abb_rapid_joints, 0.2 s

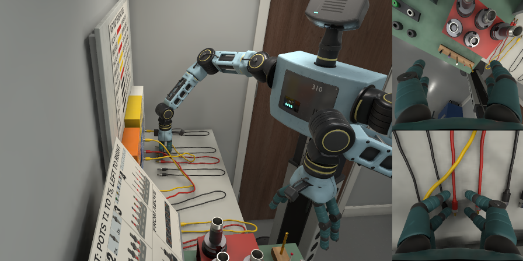R joints 37 84 -82 82 92 -46 -56, 319 -542 834, -2 2 -100, 61 79 0, 25, tips 19 -20 131, 19 21 131, -19 20 131, -19 -20 131. L joints 80 56 -63 102 -92 109 -46, 471 270 1175, 0 0 -100, 0 -100 0, 112, tips 19 66 131, 19 -66 131, -19 -66 131, -19 66 131. Torso joints 825. Base. Camera 952 484 1646, -54 -68 -49, -80 60 5
T_ROB_R: MoveAbsJ [37.1,83.8,-82.0,81.7,92.3,-46.5,-56.4], vmax, fine, tool0;
T_ROB_R: g_MoveTo 25.0;
T_ROB_R: Set_thumb [18.6,-20.3,131.3];
T_ROB_R: Set_index [18.6,20.9,131.2];
T_ROB_R: Set_middle [-18.6,20.5,131.0];
T_ROB_R: Set_ring [-18.6,-20.3,130.9];
T_ROB_L: MoveAbsJ [80.3,56.2,-63.2,101.9,-91.6,109.4,-45.9], vmax, fine, tool0;
T_ROB_L: g_MoveTo 111.7;
T_ROB_L: Set_thumb [18.6,66.1,131.0];
T_ROB_L: Set_index [18.6,-66.1,131.0];
T_ROB_L: Set_middle [-18.6,-66.1,131.0];
T_ROB_L: Set_ring [-18.6,66.1,131.0];
Set_torso [824.6];
Set_base [0.0,0.0,0.0];

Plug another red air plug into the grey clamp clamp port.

T_ROB_R: MoveAbsJ [35.4,82.0,-82.8,80.1,92.4,-43.4,-55.9], vmax, fine, tool0;
T_ROB_R: g_MoveTo 24.6;
T_ROB_R: Set_thumb [18.6,-20.2,131.8];
T_ROB_R: Set_index [18.6,21.2,131.1];
T_ROB_R: Set_middle [-18.6,20.3,131.0];
T_ROB_R: Set_ring [-18.6,-21.1,130.9];
T_ROB_L: MoveAbsJ [80.3,56.2,-63.2,101.8,-91.6,109.4,-45.9], vmax, fine, tool0;
Set_base [0.2,-0.1,0.0];
